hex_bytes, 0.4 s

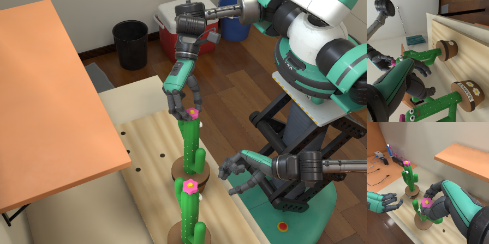R 23 805 785, 36 86 -35, -72 2 -69, 26, tips 14 26 124, 24 66 125, 6 69 125, -10 43 56, -22 42 51. L 119 934 653, -77 55 -31, 36 -2 -93, 38, tips 15 -20 125, 24 -73 125, 6 -73 125, -10 -40 66, -21 -39 59. Base. Camera 1152, 0 73 68, 100 0 0

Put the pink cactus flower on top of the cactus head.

8068037F3800800800A907F477081880685680E7FD8598118008008008008008008008008008008008009A7800800800800800800800800800800800800800800800800800800
